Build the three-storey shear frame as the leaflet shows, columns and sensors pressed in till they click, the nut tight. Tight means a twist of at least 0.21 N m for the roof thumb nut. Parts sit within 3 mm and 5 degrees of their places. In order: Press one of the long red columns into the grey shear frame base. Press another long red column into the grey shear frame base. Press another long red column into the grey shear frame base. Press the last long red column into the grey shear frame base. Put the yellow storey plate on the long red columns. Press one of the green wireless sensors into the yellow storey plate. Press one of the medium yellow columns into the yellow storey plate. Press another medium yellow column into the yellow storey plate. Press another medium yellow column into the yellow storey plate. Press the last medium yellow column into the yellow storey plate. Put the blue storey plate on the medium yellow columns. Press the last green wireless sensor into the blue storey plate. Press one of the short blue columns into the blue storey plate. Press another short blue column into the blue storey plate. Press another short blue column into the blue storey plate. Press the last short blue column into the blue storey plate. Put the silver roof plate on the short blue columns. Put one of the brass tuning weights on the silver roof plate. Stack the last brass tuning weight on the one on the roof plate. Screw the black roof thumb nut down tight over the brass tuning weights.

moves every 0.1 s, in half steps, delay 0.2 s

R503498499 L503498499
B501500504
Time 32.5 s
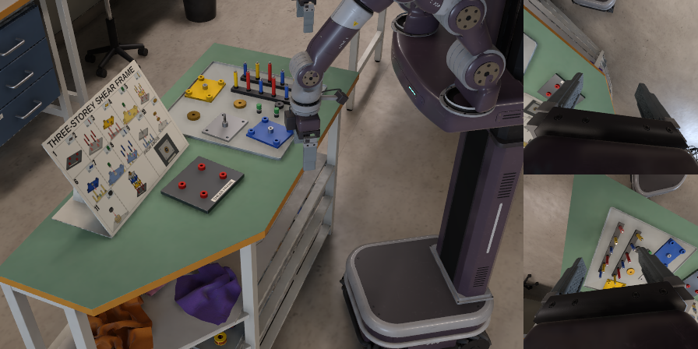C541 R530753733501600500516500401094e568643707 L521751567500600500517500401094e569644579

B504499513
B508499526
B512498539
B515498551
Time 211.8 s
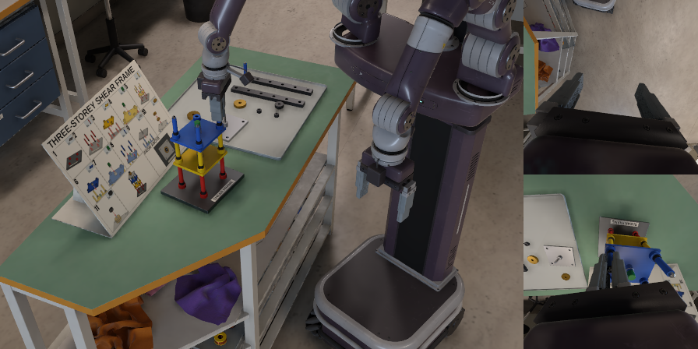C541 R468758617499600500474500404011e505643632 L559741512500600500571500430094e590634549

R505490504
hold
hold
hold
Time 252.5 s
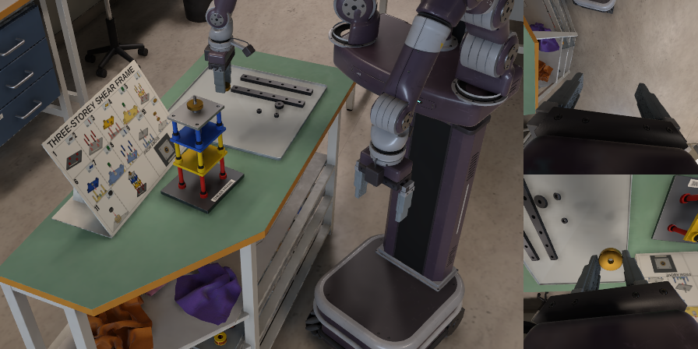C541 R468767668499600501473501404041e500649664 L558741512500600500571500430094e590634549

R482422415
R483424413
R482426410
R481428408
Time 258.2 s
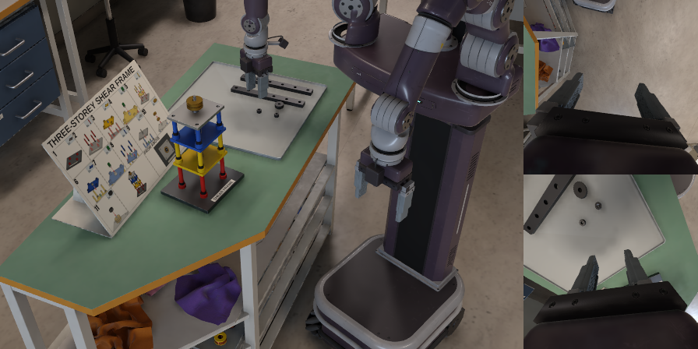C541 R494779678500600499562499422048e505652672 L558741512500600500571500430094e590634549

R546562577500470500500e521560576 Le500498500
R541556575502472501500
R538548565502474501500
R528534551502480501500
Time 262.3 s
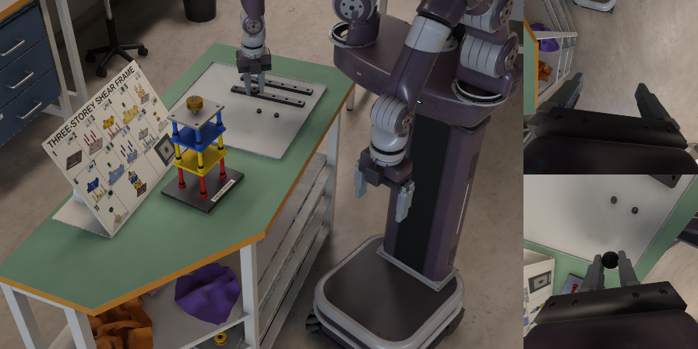C541 R490775673500600501598500519028e500649671 L558741512500600500571500430094e590634549

R484470462499474502500
R489474466498478499500
R489474466496480499500
R483466460496474499500
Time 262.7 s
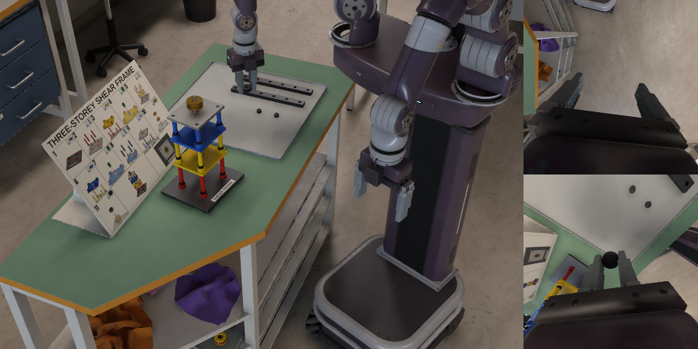C541 R485768665500600501592500539028e497642663 L558741512500600500571500430094e590634549

R474456450497466501500
R468448443499462502500
R468446441500460500500
R470446442500460500500
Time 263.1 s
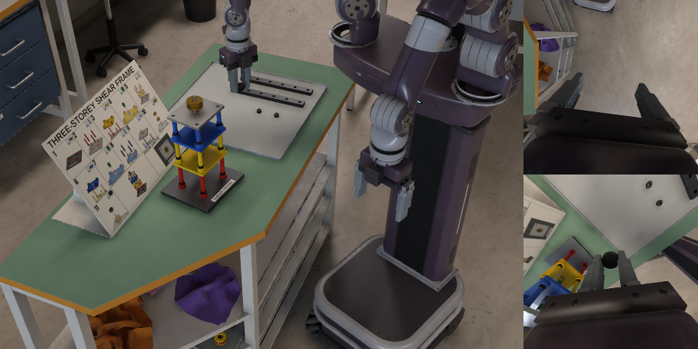C541 R480760656500600500582500557028e500637656 L558741512500600500571500430094e590634549

R468446443498460499500
R469448446498462499500
R469448446498462499500
R469450444500460500500
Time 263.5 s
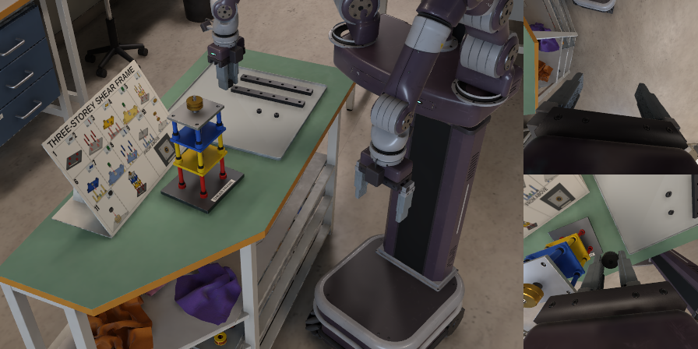C541 R473749644500600500562499578028e506631648 L558741512500600500571500430094e590634549

R469452444500460500500
R469454444499462502500
R468456443497462501500
R469464444498460499500
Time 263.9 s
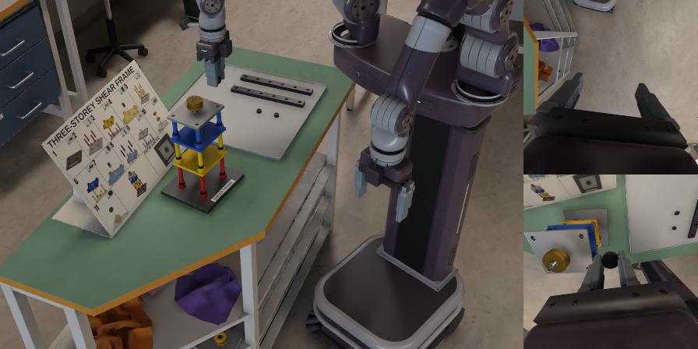C541 R465739632500600501537499593028e509629643 L558741512500600500571500430094e590634549

R469470444498460499500
R472482449500464500500
R473490452499466502500
R478496460499472502500
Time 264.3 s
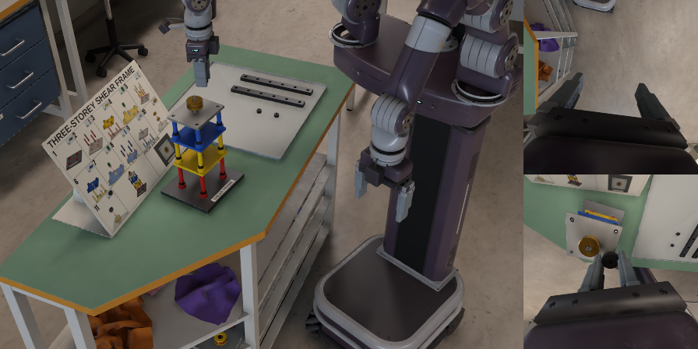C541 R458732620501600500509500600028e509630638 L558741512500600500571500430094e590634549

R484496473497480501500
R493498485
R500498496500498500500
hold
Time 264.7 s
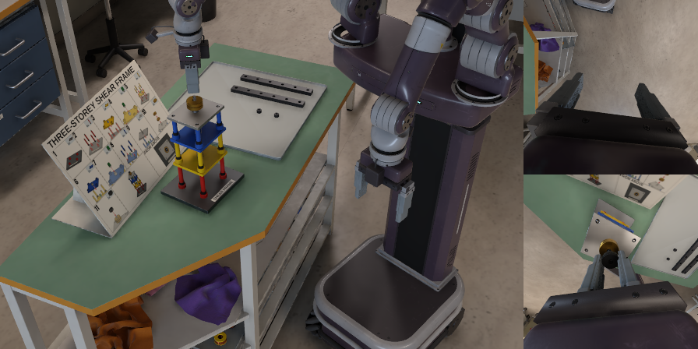C541 R453732613500600500491500600028e506634634 L558741512500600500571500430094e590634549

hold
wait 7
R506508502
R510518502
R508520501
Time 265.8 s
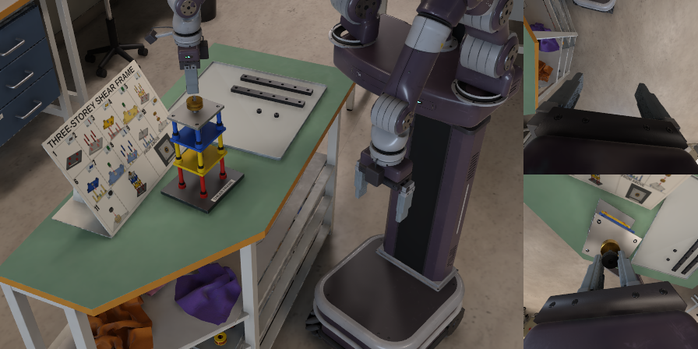C541 R453732612500600500491500600028e506634633 L558741512500600500571500430094e590634549

R504514500
R504514501
R504514501
hold
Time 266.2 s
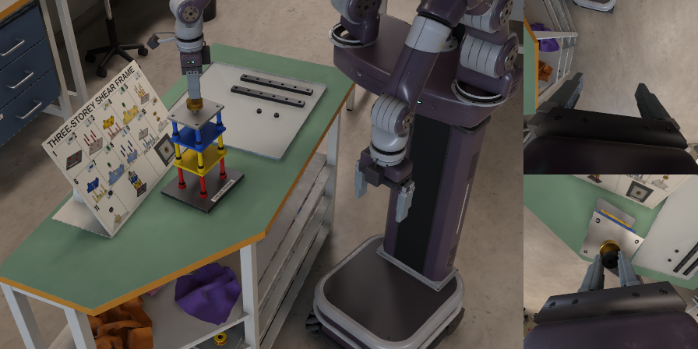C541 R454736612500600500491500600028e505635633 L558741512500600500571500430094e590634549

hold
hold
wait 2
R504500501500544500504
R504500501500590500500
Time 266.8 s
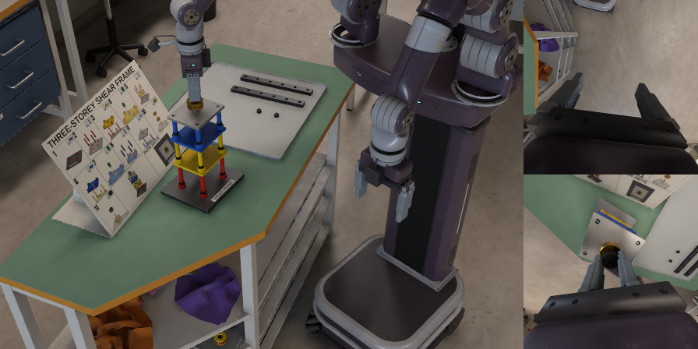C541 R454737612500600500491500600028e504636632 L558741512500600500571500430094e590634549

R502500501500610500500
R502502501500614500500
R502502501500612500500
R502502501500610500500
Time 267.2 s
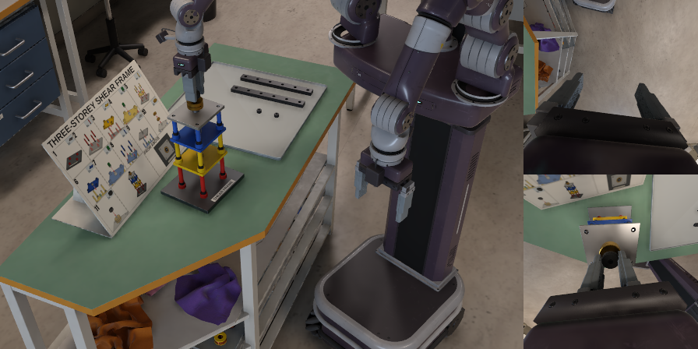C541 R454737612500600500550500586028e504636632 L558741512500600500571500430094e590634549

R502502501500612500500
R502502501498614499500
R502502501498612499500
R502502501500612500500
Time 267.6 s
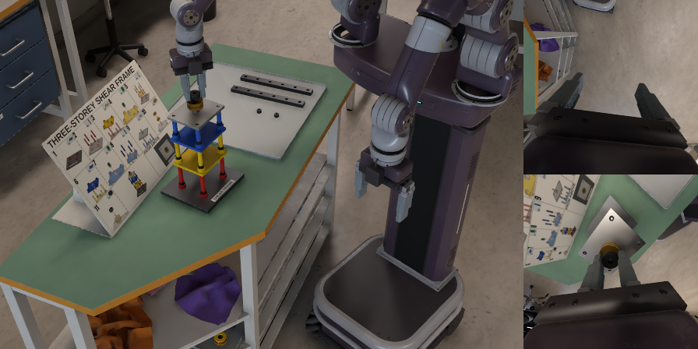C541 R454737612500600500597500523028e504636632 L558741512500600500571500430094e590634549

R503502503500612500500
R503502503498612499500
R503502503498612499500
R503502503501612498500
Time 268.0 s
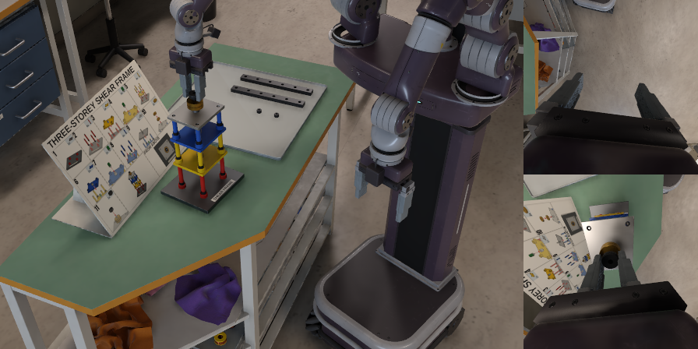C541 R454737612500600500583500445028e504636632 L558741512500600500571500430094e590634549

R503502503499614497500
R504502501498614499500
R506502502498612499500
R506502502498610499500
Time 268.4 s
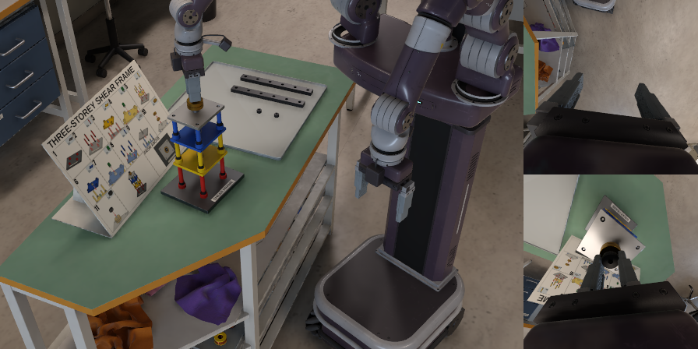C541 R453737612500600500516500401028e504636632 L558741512500600500571500430094e590634549

R504502501498612499500
R506502502498612499500
R506502502498612499500
R506502502498612499500
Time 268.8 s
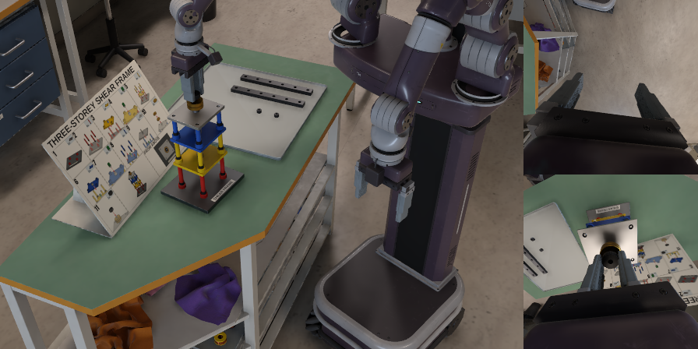C541 R454737612500600500439500421028e504636632 L558741512500600500571500430094e590634549

R506502502498614499500
R506502502498614499500
R504502501498612499500
R504502500498612499500
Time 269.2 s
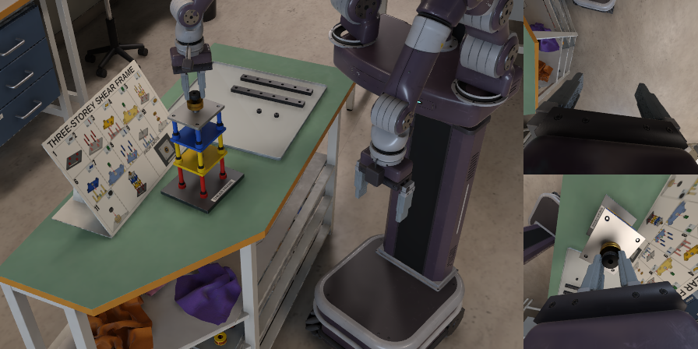C541 R454738613500600500401500490028e504636633 L558741512500600500571500430094e590634549

R504502500500612500500
R504502500500604500500
R504502501498566499500
R504502501500526500500
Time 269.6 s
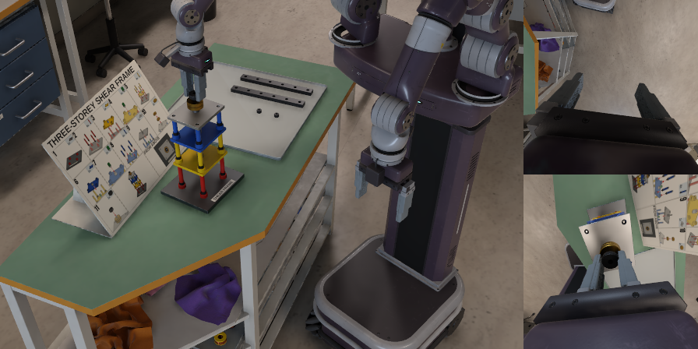C541 R454738612500600500424500565028e504636633 L558741512500600500571500430094e590634549

hold
hold
R504502501500490500513
R504502501500472500500
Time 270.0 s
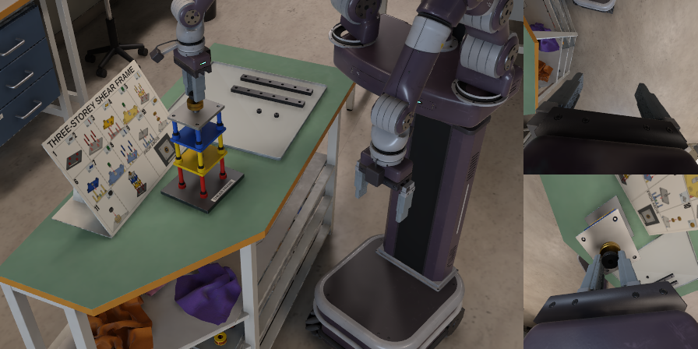C541 R454738612499600500439500579028e505636633 L558741512500600500571500430094e590634549

R502498501500440500500
R499496502500410500500
R499496502500394500500
R501498503500392500500
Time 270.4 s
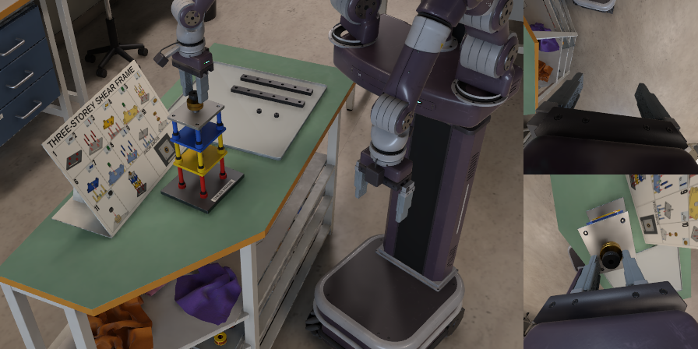C541 R454738612500600500417500556041e505636632 L558741512500600500571500430094e590634549

R502498501500390500500
R502498501500390500500
R500498500500390500500
R500498500500390500500
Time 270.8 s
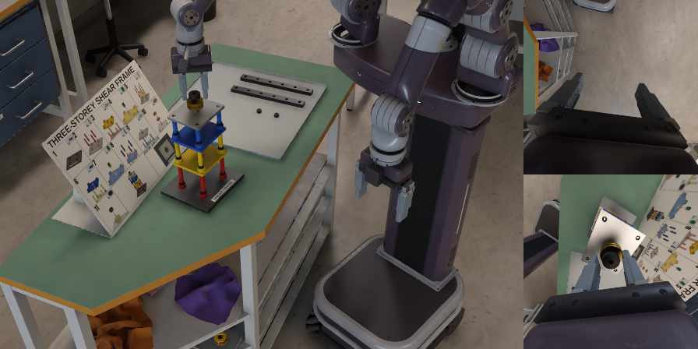C541 R454738613500600500402500480041e504636633 L558741512500600500571500430094e590634549

R502498501500392500500
R502498501499390502500
R503498499499392502500
R503496499502392501500
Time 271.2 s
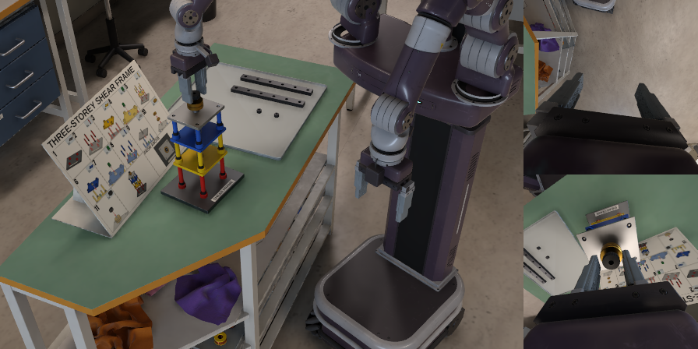C541 R454738612500600500447500415041e504637633 L558741512500600500571500430094e590634549

R503496499502392501500
R503498499500390500500
R502498501500392500500
R502498501500392500500
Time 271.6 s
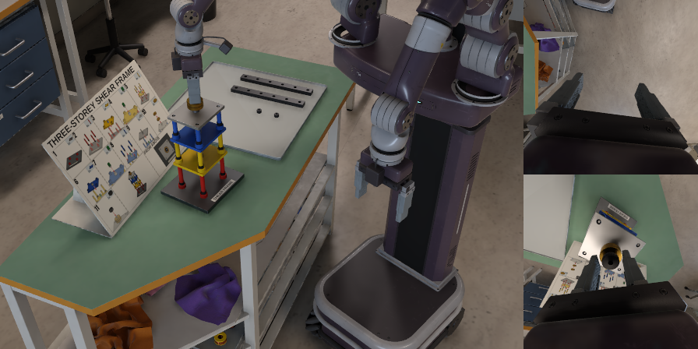C541 R454738612500600500524500403041e504637632 L558741512500600500571500430094e590634549

R504498501500392500500
R504498500500390500500
R504498500499390502500
R504498501499392502500
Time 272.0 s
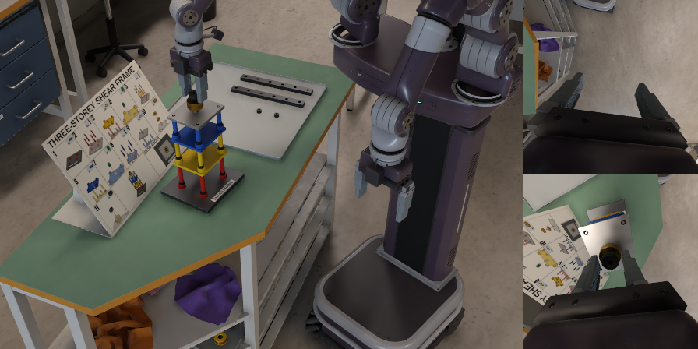C541 R454738612501600500586499450041e504637632 L558741512500600500571500430094e590634549

R504498501501392503500
R504498501502392501500
R504498501500392500500
R501498503500390500500
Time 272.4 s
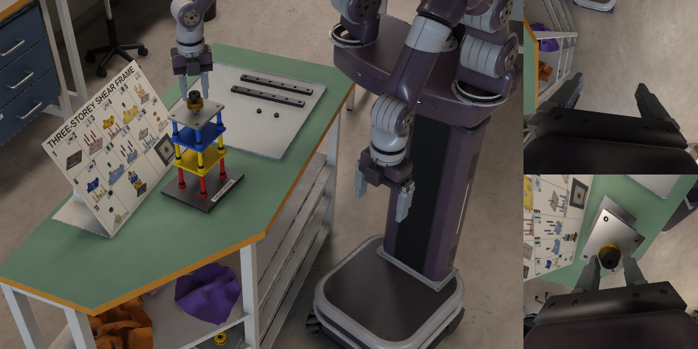C541 R454738612500600500596500527041e505637632 L558741512500600500571500430094e590634549

R501496503499390502500
R504498501499392502500
R504498501500392500500
R503498503502400501482
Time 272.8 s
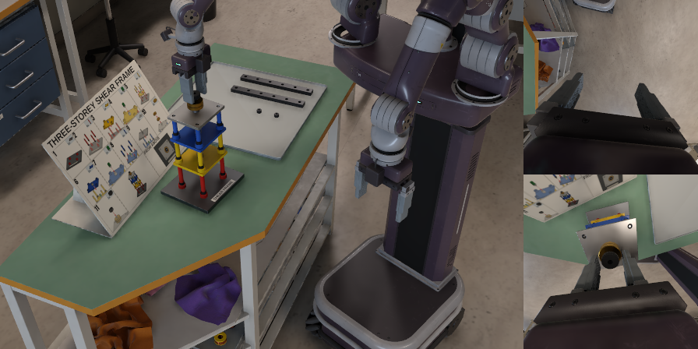C541 R454738612500600500547500588041e505637633 L558741512500600500571500430094e590634549

hold
R502498501500502500500
R502498501498556499500
R502498501500592500493
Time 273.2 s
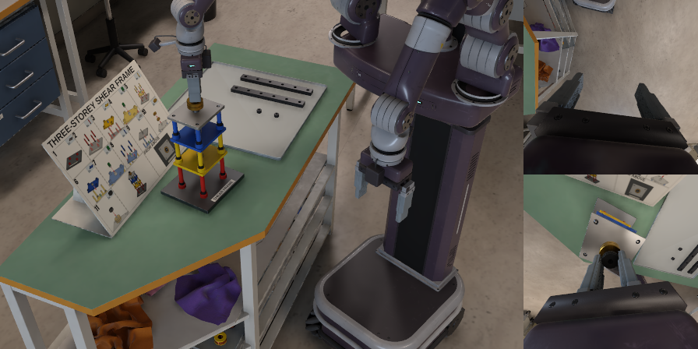C541 R455738612500600500496500600029e505637632 L558741512500600500571500430094e590634549

R503498499500606500500
R503498499500606500500
R502498501500608500500
R502498501500610500500
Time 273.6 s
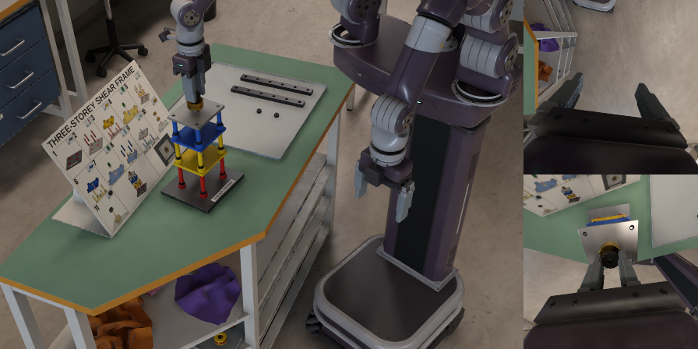C541 R454738612500600500557500582029e505637632 L558741512500600500571500430094e590634549

R502498501500608500500
R502498501500608500500
R502500501500608500500
R504500501500608500500
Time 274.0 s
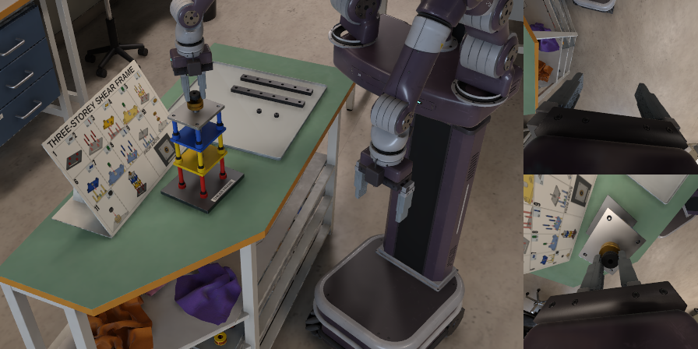C541 R454738612500600500599500516029e505637632 L558741512500600500571500430094e590634549

R503500503498608499500
R503500503498608499500
R504500501500608500500
R504500501500610500500
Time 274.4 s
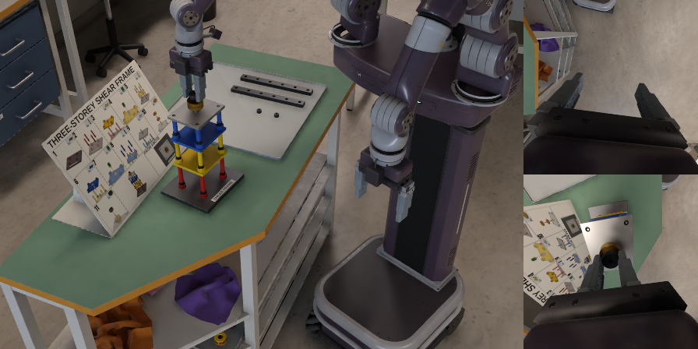C541 R454738612500600500581500441029e505637632 L558741512500600500571500430094e590633549

R503500503498608499500
R503500503498608499500
R504500501498608499500
R506500502498608499500
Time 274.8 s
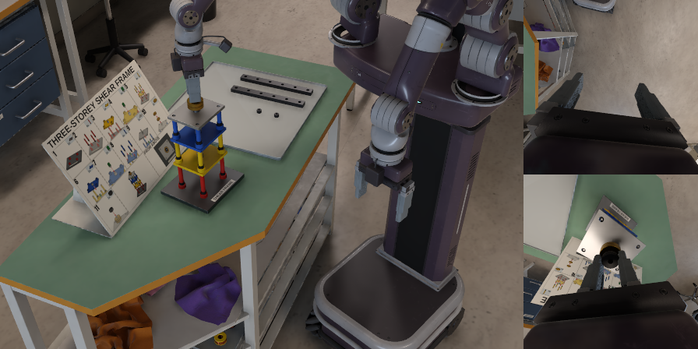C541 R453738612500600500514500401029e505637633 L558741512500600500571500430094e590634549

R506500502498608499500
R506500502498608499500
R504500501498608499500
R504500500498608499500
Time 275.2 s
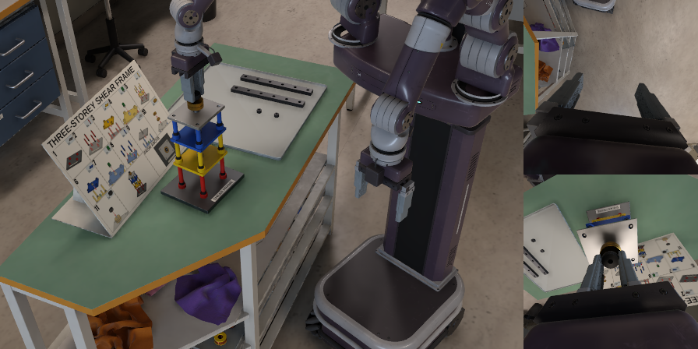C541 R454738613500600501438500421029e505637633 L558741512500600500571500430094e590634549

R504500500498608499500
R504500500498608499500e494496498 Le498504499
R504500500500608500500
R504502500500608500500
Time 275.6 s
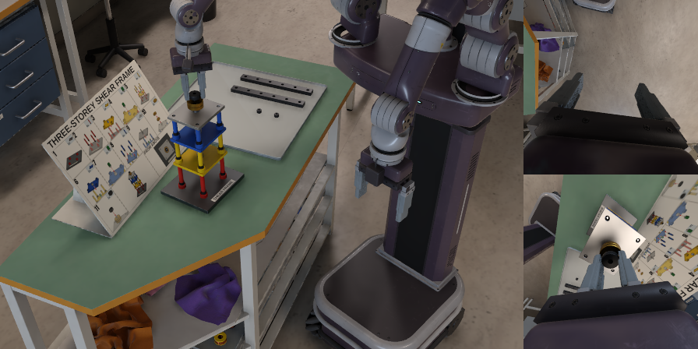C541 R454738613500600500401500489029e505637633 L558741512500600500571500430094e590634549

R504502500500608500500
R504502500500602500500
R503502499500564500500
R502502501500522500500
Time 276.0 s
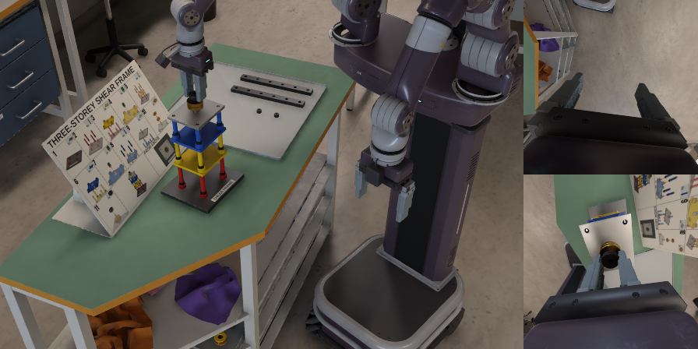C541 R454738613500600500422500563029e504637633 L558741512500600500571500430094e590634549

hold
hold
R502502501500488500512
R502502501500472500500
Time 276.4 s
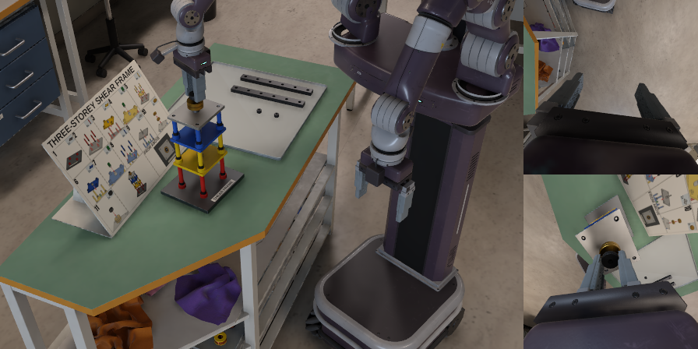C541 R454738613500600500436500577029e504637632 L558741512500600500571500430094e590634549

R502500501500440500500
R502496501499408502500
R501496503499394502500
R501498503500392500500
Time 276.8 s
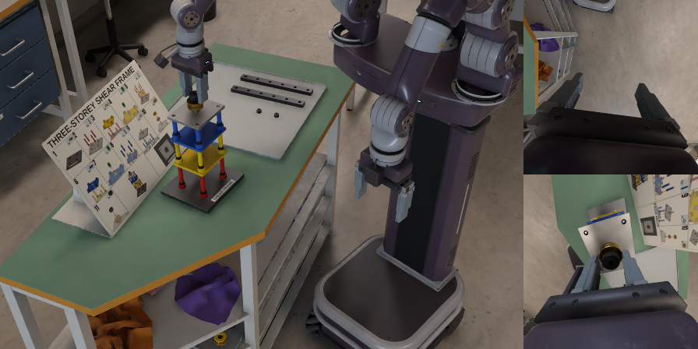C541 R454738612500600500415500553041e504637632 L558741512500600500571500430094e590634549

R500498500500392500500
R500498500500390500500
R500498500500392500500
R502498501500392500500
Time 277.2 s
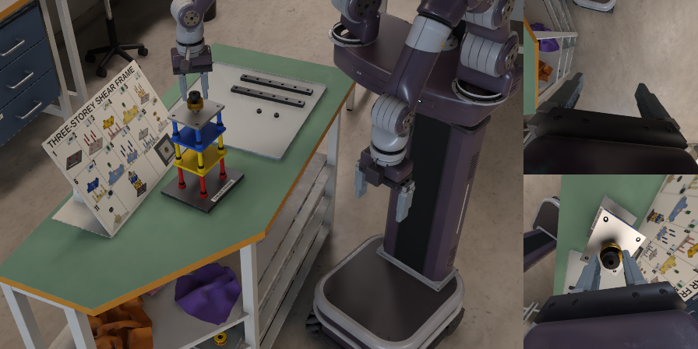C541 R454738612500600500403500475041e504637633 L558741512500600500571500430094e590634549

R502498501500390500500
R502498501500390500500
R502498501500392500500
R503498499500392500500
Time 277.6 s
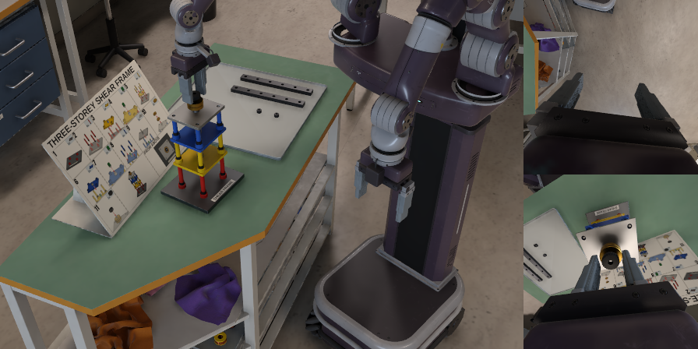C541 R454738612500600500450500413041e504637633 L558741512500600500571500430094e590634549

R503498499501390503500
R503498499501390503500
R504496500500392500500
R504496500500392500500
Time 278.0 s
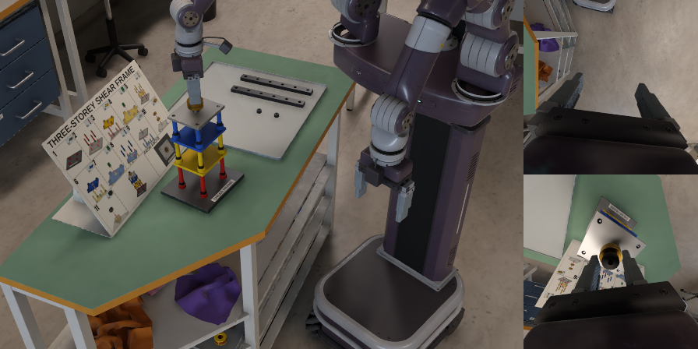C541 R454738612500600500528500404041e504637632 L558741512500600500571500430094e590634549

R502498501500392500500
R502498501500392500500
R504498501500392500500
R504498501501392503500
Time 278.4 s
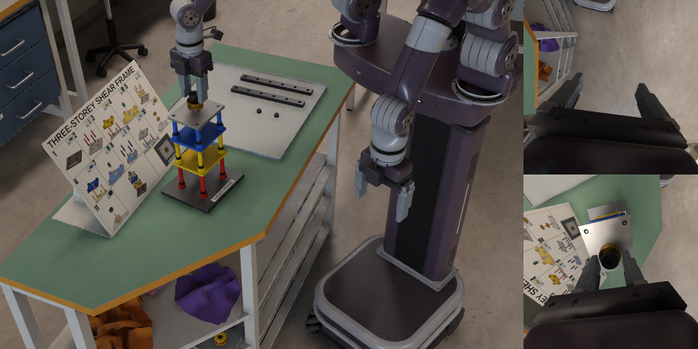C541 R454738612501600500589499453041e504637632 L558741512500600500571500430094e590634549

R504498501501390503500
R504498501500392500500
R504498501500392500500
R504498501500392500500
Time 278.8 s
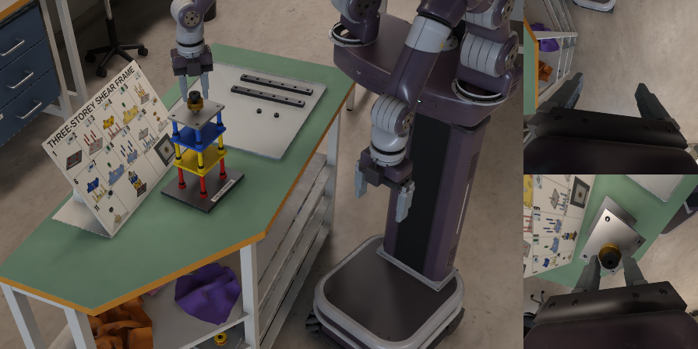C541 R454738612500600500595500531041e505637632 L558741512500600500571500430094e590634549

R503498503499390502500
R503498503499392502500
R503498503500390500500
R502496501500400500482
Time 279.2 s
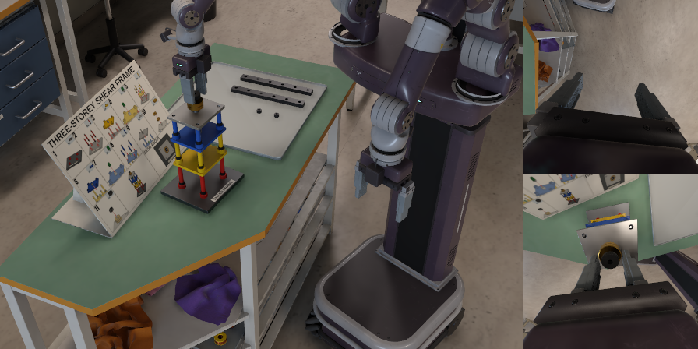C541 R454738612500600500544500590041e505637633 L558741512500600500571500430094e590634549

hold
R502498501500504500500
R502498501500558500500
R502498501500594500493
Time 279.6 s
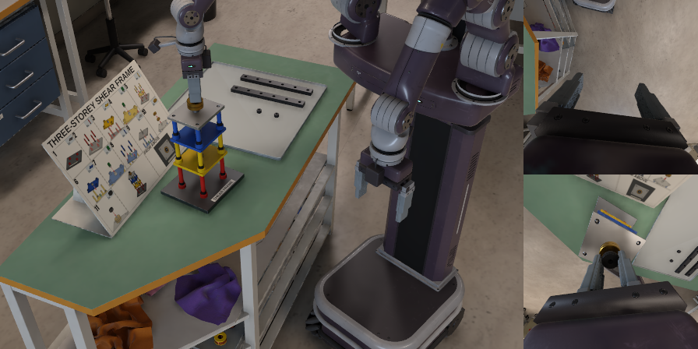C541 R455738612501600500492500600029e505637633 L558741512500600500571500430094e590634549

R502498501500608500504
R502498501500612500500
R502498501500612500500
R502498501500612500500
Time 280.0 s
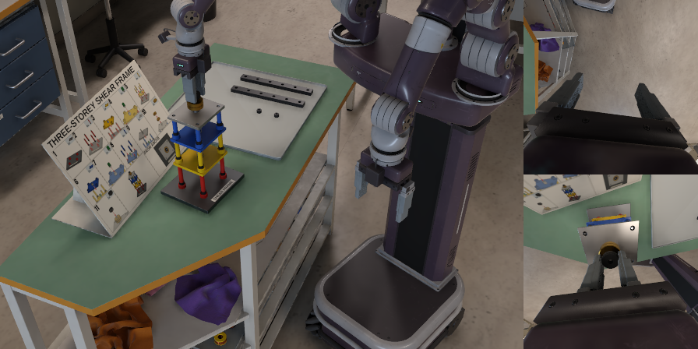C541 R454738612500600500556500583029e505637633 L558741512500600500571500430094e590634549

R502498501500610500500
R502500501500612500500
R501500503500612500500
R501500503500612500500
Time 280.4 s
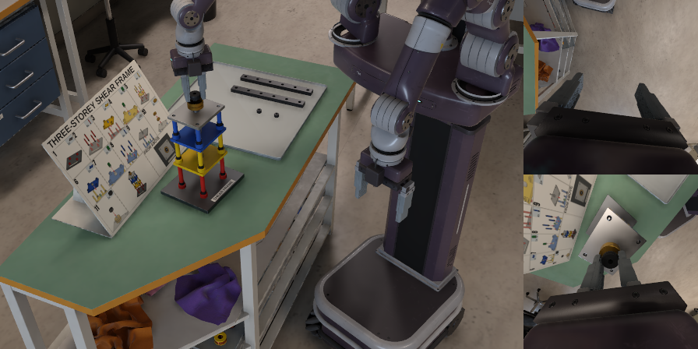C541 R454738612500600500599500516029e505637632 L558741512500600500571500430094e590634549

R503500503498612499500
R503500503498612499500
R503500503499612497500
R503500503501610498500
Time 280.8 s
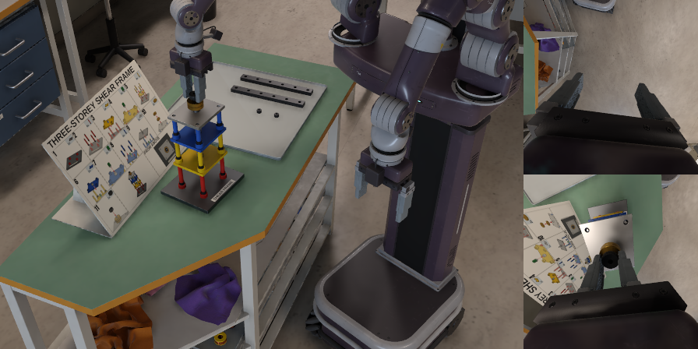C541 R454738612499600500578500438029e505637632 L558741512500600500571500430094e590634549

R504500501500612500500
R504500501500612500500
R503500503498612499500
R503500503498612499500
